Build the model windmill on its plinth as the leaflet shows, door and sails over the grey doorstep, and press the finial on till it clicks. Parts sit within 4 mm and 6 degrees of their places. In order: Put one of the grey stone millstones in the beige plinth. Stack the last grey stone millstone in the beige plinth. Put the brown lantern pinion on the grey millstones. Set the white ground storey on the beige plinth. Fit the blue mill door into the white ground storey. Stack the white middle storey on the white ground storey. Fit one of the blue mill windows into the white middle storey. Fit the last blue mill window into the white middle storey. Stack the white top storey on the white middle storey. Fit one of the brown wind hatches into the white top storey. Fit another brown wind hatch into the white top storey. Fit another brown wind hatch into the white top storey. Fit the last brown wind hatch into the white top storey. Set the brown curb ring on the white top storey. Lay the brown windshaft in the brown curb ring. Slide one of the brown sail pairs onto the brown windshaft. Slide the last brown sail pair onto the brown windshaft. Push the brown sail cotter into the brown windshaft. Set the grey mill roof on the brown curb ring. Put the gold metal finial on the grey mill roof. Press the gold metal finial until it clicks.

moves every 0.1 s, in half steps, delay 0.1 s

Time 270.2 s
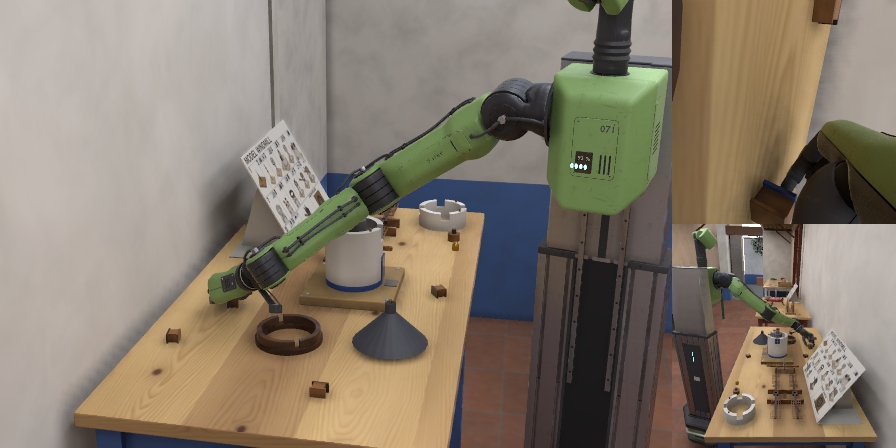C519 R441702704504550587402519493025t515519624i515575625m507544571r490541563e520638697

Rr500500501
Rr500500501
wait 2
R500498500
R500486500e498488499
R500470500e498470499
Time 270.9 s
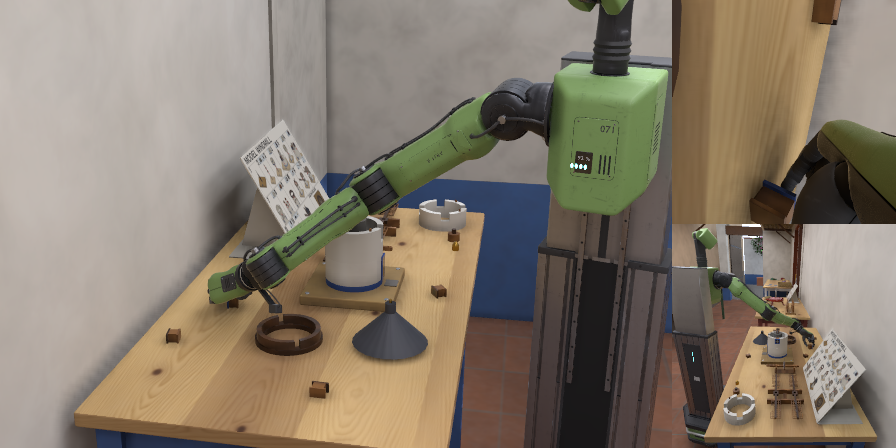C519 R441702704503550587402519493025t515519624i515575625m507543574r490540566e520638697

R501456498e500458500
R503458499e500458500
R502468501e500468500
R502486501
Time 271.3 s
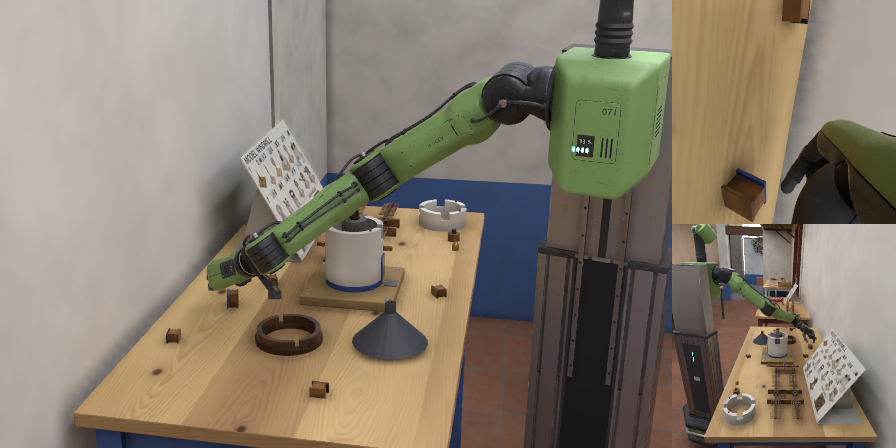C519 R441694704503550586402519493025t515519624i515575625m507543574r490540566e519631697

hold
hold
hold
hold
R498478499506502499500
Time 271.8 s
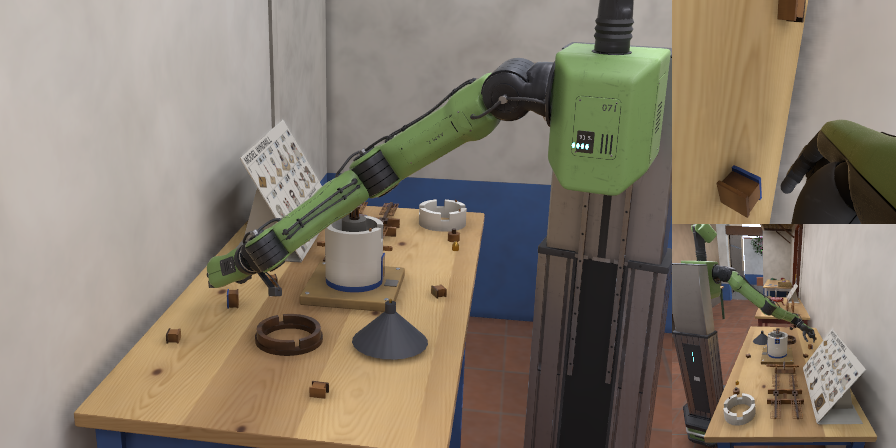C519 R441693704503550587402519493025t515519624i515575625m507543574r490540566e520629697

R495458497511504497500
R495456497512504496500
R497464498509502496500
R498478499506502499500
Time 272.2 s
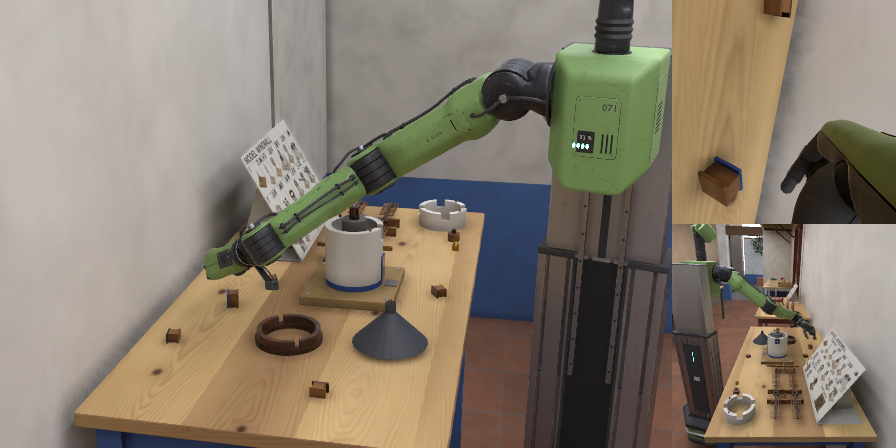C519 R440686703506545589402521496025t515519624i515575625m507543574r490540566e518627696

hold
hold
hold
R502504501
R501518498e502518501
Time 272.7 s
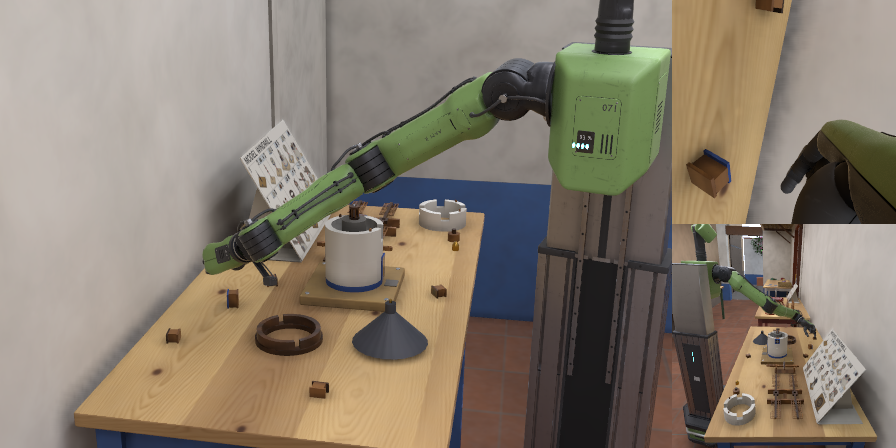C519 R440683703507543590402522497025t515519624i515575625m507543574r490540566e517626696

R501532498e500534500
R498540499e500542500
R498534499e500534500
R500520500
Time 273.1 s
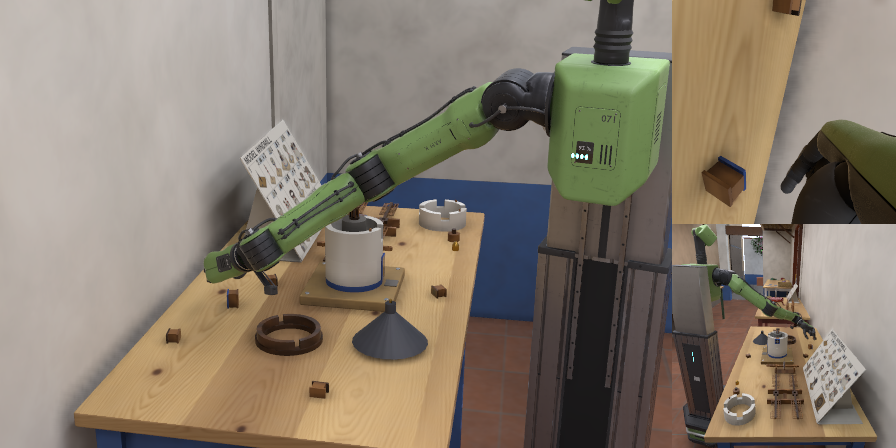C519 R440689703507543590402522497025t515519624i515575625m507543574r490540566e517632696

hold
hold
hold
R500500500
